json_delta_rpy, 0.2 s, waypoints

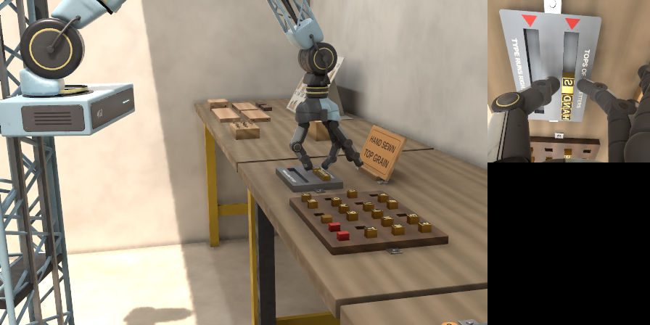R 670 215 32, 0 0 -100, 96 28 0, 25, tips 0 -26 176, 30 106 170, 0 23 178, -30 107 171. Camera 630 -1322 402, -10 97 -23, 99 9 -3

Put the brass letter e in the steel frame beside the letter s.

{"arm": {"position": {"x": 3.8, "y": -9.3, "z": 15.0}, "rotation": {"roll": 0.0, "pitch": 0.0, "yaw": -2.0}, "grip": 0.17, "thumb": {"thumb_x": 0.0, "thumb_y": 0.0, "thumb_z": -0.1}, "index": {"index_x": 0.0, "index_y": 13.8, "index_z": -9.5}, "middle": {"middle_x": 0.0, "middle_y": 0.2, "middle_z": -0.1}, "ring": {"ring_x": 0.0, "ring_y": 15.2, "ring_z": -11.5}}}
